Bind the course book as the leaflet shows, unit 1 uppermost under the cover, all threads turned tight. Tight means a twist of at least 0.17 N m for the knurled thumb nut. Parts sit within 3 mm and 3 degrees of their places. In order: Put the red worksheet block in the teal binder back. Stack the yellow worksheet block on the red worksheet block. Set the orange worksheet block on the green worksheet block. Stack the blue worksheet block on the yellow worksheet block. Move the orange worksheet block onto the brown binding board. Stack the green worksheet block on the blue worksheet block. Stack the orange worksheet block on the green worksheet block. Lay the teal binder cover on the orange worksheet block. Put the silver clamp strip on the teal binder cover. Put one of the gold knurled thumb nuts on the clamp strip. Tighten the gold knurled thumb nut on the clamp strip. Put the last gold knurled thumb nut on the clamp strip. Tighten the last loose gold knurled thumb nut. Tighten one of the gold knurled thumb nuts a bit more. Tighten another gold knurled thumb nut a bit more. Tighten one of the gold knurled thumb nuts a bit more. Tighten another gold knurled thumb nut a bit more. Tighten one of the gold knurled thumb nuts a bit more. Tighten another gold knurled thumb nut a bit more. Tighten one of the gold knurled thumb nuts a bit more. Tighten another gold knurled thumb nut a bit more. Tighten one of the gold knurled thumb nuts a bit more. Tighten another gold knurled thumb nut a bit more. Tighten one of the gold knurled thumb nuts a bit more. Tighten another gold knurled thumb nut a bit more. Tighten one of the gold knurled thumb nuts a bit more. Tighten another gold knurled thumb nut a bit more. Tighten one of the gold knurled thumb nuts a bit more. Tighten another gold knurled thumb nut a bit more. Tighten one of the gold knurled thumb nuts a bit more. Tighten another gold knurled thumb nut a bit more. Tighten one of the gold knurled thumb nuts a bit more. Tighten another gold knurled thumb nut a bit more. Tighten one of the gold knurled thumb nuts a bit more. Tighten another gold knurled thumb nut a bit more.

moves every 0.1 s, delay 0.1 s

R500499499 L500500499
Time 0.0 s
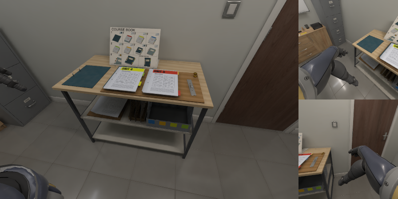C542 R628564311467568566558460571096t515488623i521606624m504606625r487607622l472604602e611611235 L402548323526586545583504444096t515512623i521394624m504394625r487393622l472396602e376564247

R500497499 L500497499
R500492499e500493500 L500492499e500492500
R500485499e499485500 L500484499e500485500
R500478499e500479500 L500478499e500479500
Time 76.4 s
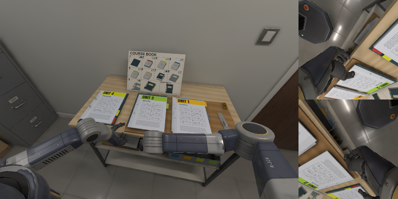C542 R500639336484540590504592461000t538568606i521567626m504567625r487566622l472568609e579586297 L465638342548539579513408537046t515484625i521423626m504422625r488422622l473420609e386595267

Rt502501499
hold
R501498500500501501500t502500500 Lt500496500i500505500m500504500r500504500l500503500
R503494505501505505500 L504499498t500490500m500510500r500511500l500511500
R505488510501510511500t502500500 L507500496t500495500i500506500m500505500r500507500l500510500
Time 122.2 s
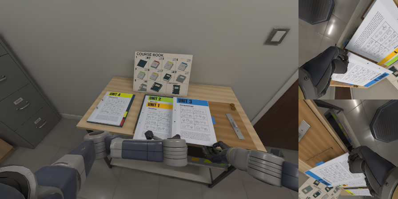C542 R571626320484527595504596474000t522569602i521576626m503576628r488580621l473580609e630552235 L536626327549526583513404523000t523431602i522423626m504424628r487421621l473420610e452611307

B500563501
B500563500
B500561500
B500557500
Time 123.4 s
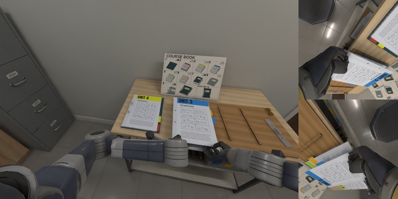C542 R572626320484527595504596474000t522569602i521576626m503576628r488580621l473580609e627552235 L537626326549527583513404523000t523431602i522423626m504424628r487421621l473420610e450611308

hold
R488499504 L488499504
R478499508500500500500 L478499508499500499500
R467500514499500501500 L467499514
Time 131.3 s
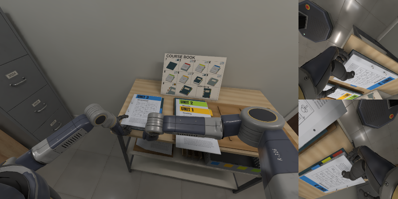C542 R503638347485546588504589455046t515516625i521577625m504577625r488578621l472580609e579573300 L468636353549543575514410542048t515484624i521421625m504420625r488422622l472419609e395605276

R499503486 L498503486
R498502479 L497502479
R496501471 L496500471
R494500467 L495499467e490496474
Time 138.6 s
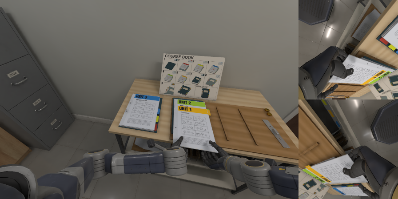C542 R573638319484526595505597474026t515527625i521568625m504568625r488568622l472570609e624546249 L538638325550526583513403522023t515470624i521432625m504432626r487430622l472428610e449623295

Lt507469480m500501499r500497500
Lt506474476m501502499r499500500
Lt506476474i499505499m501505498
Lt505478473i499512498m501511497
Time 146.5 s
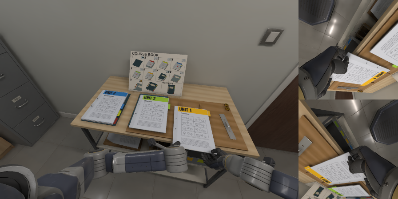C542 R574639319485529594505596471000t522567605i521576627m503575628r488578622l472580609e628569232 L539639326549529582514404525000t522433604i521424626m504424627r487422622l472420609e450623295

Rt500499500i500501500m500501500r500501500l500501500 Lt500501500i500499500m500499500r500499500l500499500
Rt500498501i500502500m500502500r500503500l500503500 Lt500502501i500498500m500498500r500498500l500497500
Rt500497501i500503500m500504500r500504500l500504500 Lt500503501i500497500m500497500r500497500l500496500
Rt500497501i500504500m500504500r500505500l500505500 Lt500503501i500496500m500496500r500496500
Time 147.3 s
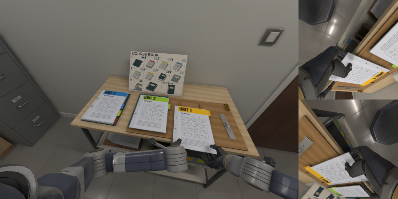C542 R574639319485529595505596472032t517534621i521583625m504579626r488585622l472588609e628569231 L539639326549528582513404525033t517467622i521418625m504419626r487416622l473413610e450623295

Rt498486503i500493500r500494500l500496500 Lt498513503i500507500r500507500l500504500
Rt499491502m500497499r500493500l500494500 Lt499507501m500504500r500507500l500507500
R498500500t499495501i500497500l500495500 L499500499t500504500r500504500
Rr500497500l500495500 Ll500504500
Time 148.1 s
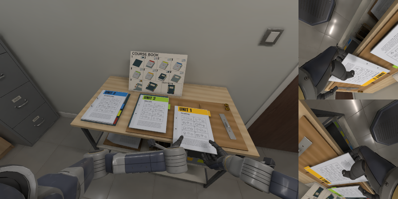C542 R573640318485529595505596472041t515519624i521575625m504575625r488576621l472578609e628570230 L538640324549528582514404525041t515481624i521424626m504425625r488424622l473422610e449624294

R494500469e498508470 L493500469
R493499467 L493499467
R493499473 L495499473
R496500485 L497499485
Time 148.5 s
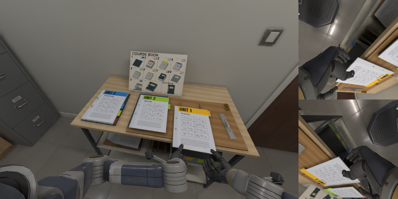C541 R571640306485529595505596472041t515519624i521575625m504575625r488576621l472578609e627573218 L536640313549528582513404524042t515481624i521424626m504425625r488424622l473422610e449627290

R498500496500500500500
hold
R499499500
Lt508495501i500507500m500508500r500507500l500507500
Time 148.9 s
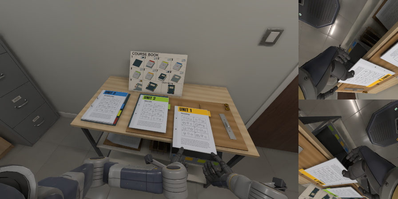C542 R571641304485529595505596472041t515519624i521575625m504575625r488576621l472578609e627573216 L536640311549528582514404525042t515481624i521424626m504425625r488424622l473422610e450627289

Lt515486501i500508500r500510500l500510500
Lt514473494m500506500r500509500l500509500
Lt512467488
Lt508468485
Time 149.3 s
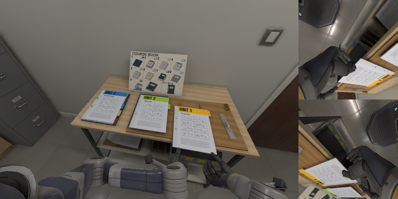C542 R571640304485529595505596472041t515519624i521575625m504575625r488576621l472578609e627573217 L536640311549528582514404525008t531456620i521432626m504433625r488434622l472432610e450627290

Lt505475486
Lt503485491
Lt502493495
hold
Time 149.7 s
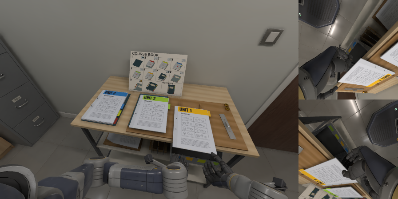C542 R571640304485529595505596472041t515519624i521575625m504575625r488576621l472578609e627573217 L536640311549528582514404525000t537432607i521432625m504433625r488434622l472432610e450627290

Lt502499499
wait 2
R497500500t500505500i500495500m500496500r500495500l500496500 L499494506498496494500t501500499
R494500500 L500488515496490488500t502500499
R490499501i500495500m500496500r500495500l500496500 L500482524493484482500
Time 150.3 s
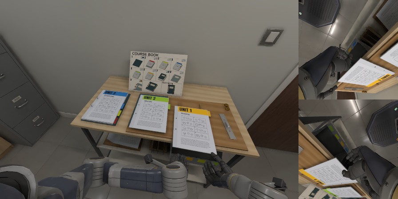C542 R570641304485529595505596472037t515521624i521572625m504573625r488573622l472575609e627574217 L536639314547527584506404527000t539431605i521432626m504433625r488434622l472432610e449627289

R486499502t500504500i500496500m500496500r500496500l500495500 L501477530492481477500t502500500
R483500503i500499499m501500500r500497500 L500475534491479474500
R480500503t501513497i500494498m500497499e496525513 L499477535491478474500t502500500
R478500503501500500500t500503499i500499500m500499500e493528515 L498480537491478474500t502500499
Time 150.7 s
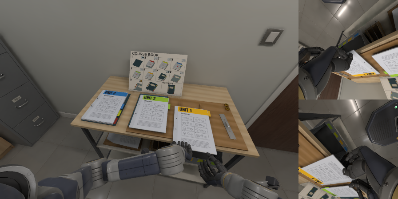C542 R565641305485529595505596472029t515525624i521568625m504569625r488569621l472570609e626579221 L536630325532525591471411535000t541431605i521432626m504433625r488434622l472432610e449628288

R477501503t501509498i500495500m500497500e492527519 L498481537491478474500
R476501503t500497501i500503501m500501501e492525522 L496483537491478474500t502500499
R476500504t500505499i500499500m500499500e490525522 L495485538491478474500
R477500504t499493502i500503501e489525522 L493488539491478474500t502500500
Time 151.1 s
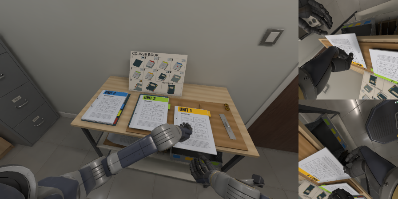C542 R556641307485528595505596473018t516533623i521565625m504568625r488568621l472570609e623591229 L535622342511531595429436529000t544431604i521432626m504433625r488434622l472432610e450628288

R477500504m500499500e487524521 L492489539491479474500t502500500
R477500503 L492491539491479474500
R476500503501500500500t500498500 L491493540491478474500t502500499
R476501504 L489496540492478474500
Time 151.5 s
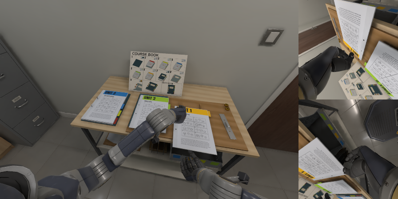C542 R545642309485528595505596473026t515526625i521567626m504567625r488568621l472570609e616604241 L531618362493546588403478504000t546431604i521432625m504433625r488434622l472432610e453627289

R477500504 L488498540492479474500
R477500504e480521517 L488500540492479473500t501500499
R477500504e479520515 L487502541493479473500t502500499
R477501503e479518514 L486505541494479473500
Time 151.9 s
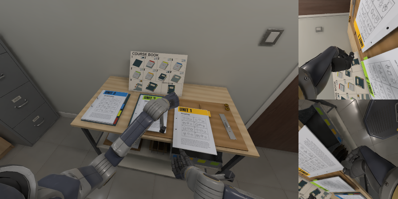C542 R535642311485527595505596473026t515527624i521567626m504567625r488568621l472570609e607612248 L526618380487562577405516471000t548431602i521432625m504433625r488434622l472432610e457626290

R477500503501500500500e478516513 L484507540494479472500
R477500504e478516512 L483510540494480472500t502499500
R477500504e477515511 L482513540494480473500t502499499
R478500503e478513510 L481517539493479473500
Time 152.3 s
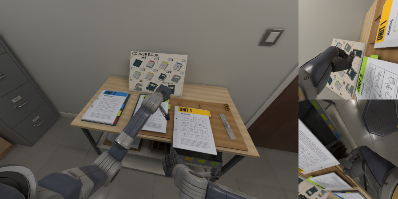C542 R525642313485527595505596474026t515526624i521567626m504567625r488568621l472570609e597620254 L519623398493574567433546442000t550430602i521432625m504433625r488434622l472432610e462624292

R479500503e479512509 L481521537494479473500t501500499
R482500503501499500500e483509507 L482525533495481476500t502500499
R486500502 L485527527495485480500t503500498
R490500500 L491523515497491488500l500501499
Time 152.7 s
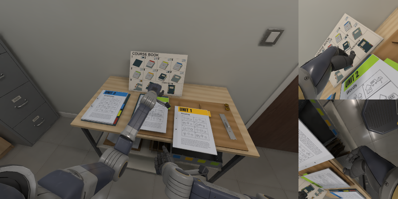C542 R517642315485526595505596474026t515526624i521567626m504567625r488568621l472570609e590623257 L513631412503581559469557424000t552430601i521432625m504433625r488434622l473432610e467621294

R493500500 L497517504499496496500t502500499l501500499
L499508500t502500499l502499500
L499502499t502500499l502499500
Lt502500499
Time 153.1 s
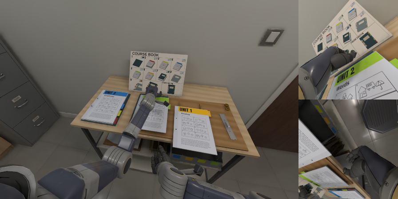C542 R514642315484526595505597474026t515526624i521567626m504567625r488568621l472570609e587624258 L511639416508582557483557420000t556430599i521432626m504433625r488434622l473432609e470620295

Lt502499499
Lt502499499
Lt502499498
Lt502499498
Lt502500498
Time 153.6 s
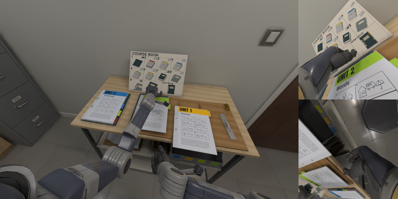C542 R514642315484526595505597474026t515526624i521567626m504567625r488568621l472570609e587624258 L510639416507582557482557420000t559428597i521432625m504433625r488434622l473432609e470620295

Lt502500498
Lt502499498
Lt502499498
Lt502499498
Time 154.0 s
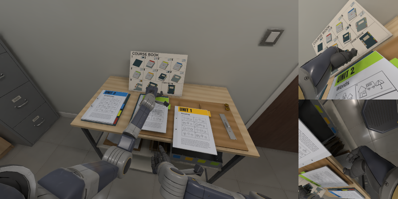C542 R514642315484526595505597474026t515526624i521567626m504567625r488568621l472570609e587624258 L510639416507582557482557420000t562428594i521432626m504433625r488434622l473432609e470620295

L500503499t503500499
L500509499500500499500t503500499
L500512498t504501499
L500509496t505502499
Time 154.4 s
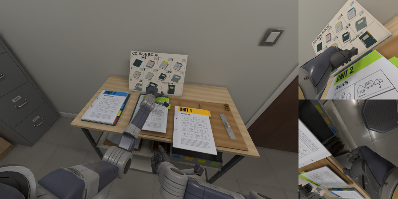C542 R514642315484526595505597474026t515526624i521567626m504567625r488568621l472570609e587624258 L511641416508582557483557420000t565427592i521432626m504433625r488434622l473432609e470620295

L498504491t506502499
R500500499 L496501485t506502499
L495500477t505502499
L495500471t505501499i501501500
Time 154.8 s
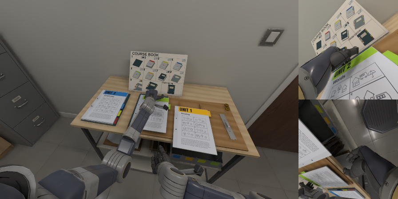C542 R514643315484526595505597474026t515526624i521567626m504567625r488568621l472570609e587624258 L510644411508582557483557420000t572430591i521432626m504432626r488434622l473432609e468625289

L495500470m499502499
L495500473t503500499i501502499m499502498
L496500481t503500499m499503498
L498500491t502500499m500503498
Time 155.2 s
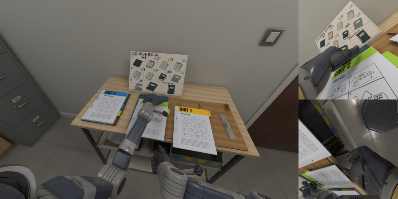C542 R514643316484526595505597474026t515526624i521567626m504567625r488568621l472570609e588624258 L508644401508582557483557420000t576430590i522433625m503432625r488434622l473432609e465630281

Lt502500499i499500500m501502499
Lm502502500
Lt500499499i498498501m502501501
L500498499m502500502
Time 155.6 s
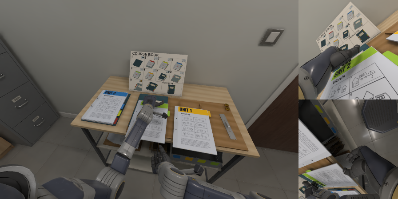C542 R514643316484526595505597474026t515526624i521567626m504567625r488568621l472570609e588624258 L507644399508582557483557420000t579430588i521434625m505434624r488434622l473432609e464631279

L500495500t498500500i499499501m500499502
L500492500t498500501i500500501m499498502
L499490500t498500501i501501500m498499500
L499491499501500500500t498499501m499500499
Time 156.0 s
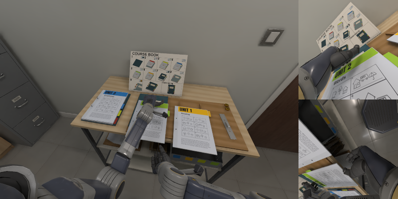C542 R514643316484526595505597474026t515526624i521567626m504567625r488568621l472570609e588624258 L507642399508582557483557420000t577430589i520432626m505432627r488434622l473432609e464631280

Lt498500501
L500499499m500500499
hold
hold
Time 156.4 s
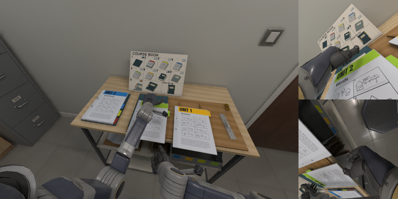C542 R514643316484526595505597474026t515526624i521567626m504567625r488568621l472570609e588624258 L507641399508582557483558420000t575429590i521433626m504433625r488434622l473432609e464631280

L500499502
L501499504t501500499
L501500506
L500501505
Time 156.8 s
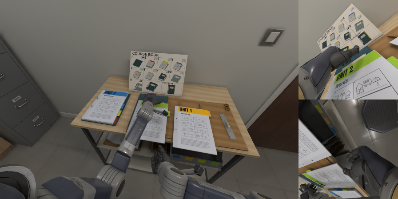C542 R514643316484526595505597474026t515526624i521567626m504567625r488568621l472570609e588624258 L508641401508582557483558420000t575429589i521433626m504433625r488434622l473432609e465630281

hold
L500499500
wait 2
L499504499
L499509498
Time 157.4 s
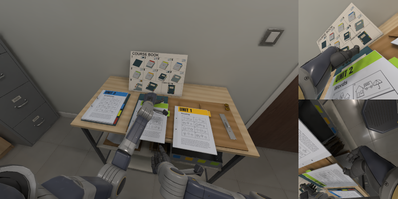C542 R514643316484526595505597474026t515526624i521567626m504567625r488568621l472570609e588624258 L508641402508582557483558420000t576429589i521433626m504433625r488434622l473432609e465629282

L499509496
L499505495
L499502494
L499501493t499500500
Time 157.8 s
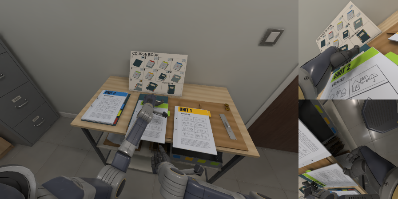C542 R514643316484526595505597474026t515526624i521567626m504567625r488568621l472570609e588624258 L507644400508582557483558420000t576429589i521433626m504433625r488434622l473432609e465630280

L499500495
Li501502499m500501500
Li501502498m500502500
hold
Li500503499m500502500
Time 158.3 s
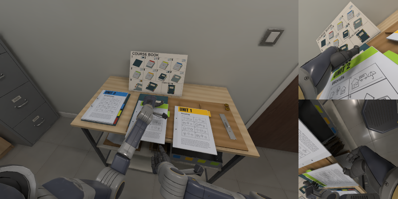C542 R514643316484526595505597474026t515526624i521567626m504567625r488568621l472570609e588624258 L507645399508582557483558420000t575429589i522432624m504433626r488434622l473432609e465631279

Lm500502499e494500504
Li499503501e487499507
Li499504501e485498509
Li499504501m500500499e484498509
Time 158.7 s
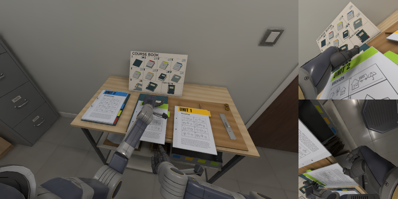C542 R514643316484526595505597474026t515526624i521567626m504567625r488568621l472570609e588624258 L507644399508582557483558420000t575429589i521434626m504434625r488434622l473432609e460631281

Li499502500m500499500e484497510
Li499501499e484496510
Li500499499m500499501e484495511
L500499499i501497499e483495512
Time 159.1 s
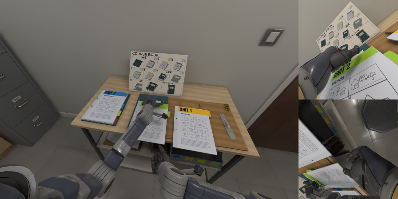C542 R514643316484526595505597474026t515526624i521567626m504567625r488568621l472570609e588624258 L507645399508582557483558420000t575429589i520433626m504432625r488434622l473432609e453629285

Li502497499e483493513
Li502499499e484492513
Li500501500m500501500e484490513
L500499499e484489514
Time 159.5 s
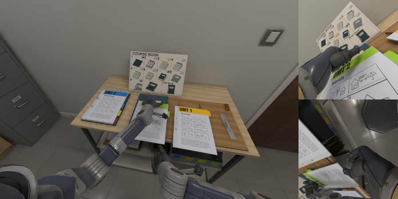C542 R514643316484526595505597474026t515526624i521567626m504567625r488568621l472570609e588624258 L507645399508582557483558420000t575429589i522431625m504432626r488434622l473432609e447627289

Le483487516
Le484486516
Le485484517
Li500501500e486482517
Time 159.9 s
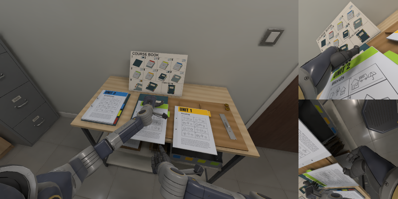C542 R514643316484526595505597474026t515526624i521567626m504567625r488568621l472570609e588624258 L507645399508582557483558420000t575429589i521432625m504433626r488434622l473432609e440622295

Le487481518
Le489482516
hold
L500499499i500500501
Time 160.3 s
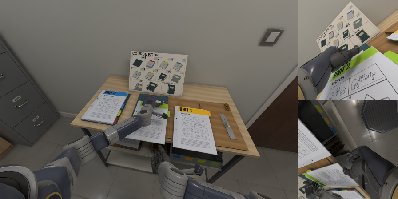C542 R514642315484526595505597474026t515526624i521567626m504567625r488568621l472570609e588624258 L507644399508582557483558420000t575429589i521433625m504433626r488434622l473432609e434614303

hold
hold
hold
Li500501499e503502498
Le507510492
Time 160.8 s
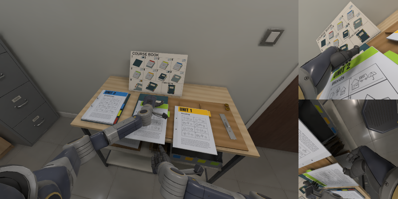C542 R514643315484526595505597474026t515526624i521567626m504567625r488568621l472570609e588624258 L507644399508582557483558420000t575429589i521432626m504433626r488434622l473432609e434614303

Le511516487
Le514517485
L500499499500500500500e515516485
Le515514486
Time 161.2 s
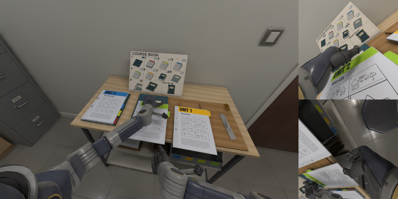C542 R514643315484526595505597474026t515526624i521567626m504567625r488568621l472570609e588624258 L507644399508582557483557420000t575429589i521433625m504433626r488434622l473432609e440621296

Le515513487
Li500500501e516511487
Le516510488
Le516508489
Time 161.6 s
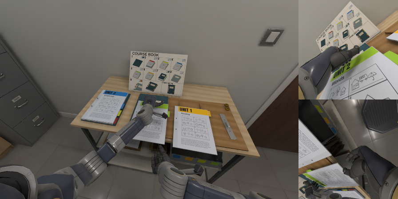C542 R514643316484526595505597474026t515526624i521567626m504567625r488568621l472570609e588624258 L507644399508582557483557420000t575429589i521432626m504433626r488434622l473432609e446626290

Li500500499e516507489
L500499498t499509509i500502499r500498500l499496500e515506491
L500493498501501502500t487526523i500508498m500504499l499498500e507503496
R500499500 L499484496501504505500t466537531i499517496m500508497r500506500l499507500e499499501
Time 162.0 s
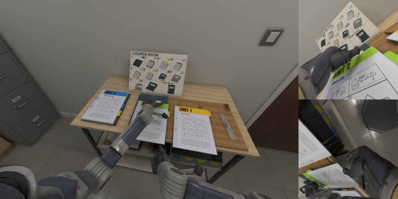C542 R514642316484526595505597474026t515526624i521567626m504567625r488568621l472570609e587624258 L507643399507582557481557420000t572440599i521435625m504434625r488433622l473429609e451629286

L498474488503509512500t454528523i499517494m500509496r500499500l500501500e489499501
L497468479506515520500t463509509l500499500
L496468472507519526500t471535505i501485504m500493503l500495500
L495471469507521528500t484525502l500498500
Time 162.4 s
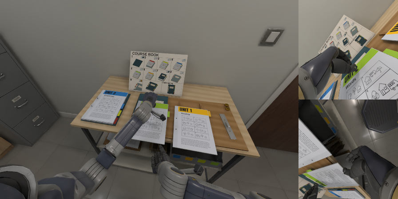C542 R514642316484526595505597474026t515526624i521567626m504567625r488568621l472570609e588624258 L506633393499579562457555429003t528465622i520451620m504442622r488433622l472431609e447629286

L495477468507522529500t491511500
L494481467507522529500t497487499
R500500500 L492485466507522529500t500478497i500505498m500502498e469491501
L490489466507522529500t500493500i499500500m500499500e467489501
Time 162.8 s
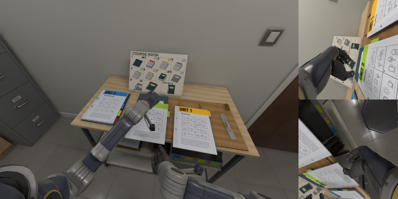C542 R514642316484526595505597474026t515526624i521567626m504567625r488568621l472570609e588624258 L503622377488566574414530459026t515475624i521434625m504434625r488432622l472430609e432627284

L488492466507522529500t500499500i500499500m500499500e467488500
L487495466507522529500i500497501e467487500
L486497466508522528500e466484499
R500499500 L485499467509522528500e464481498
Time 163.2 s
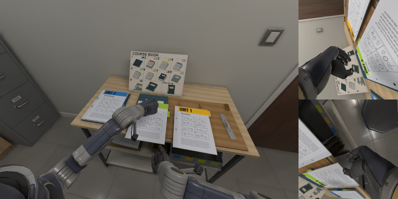C542 R515643316484526595505597474026t515526624i521567626m504567625r488568621l472570609e588624258 L498619365489553584401497488025t515473624i521433625m504433625r488432622l472430609e422623284

L484502467509522528500e463477497
R500500499500501500500 L483504468509522528500
R500500499 L482507468510522528500
L481510469510522527500
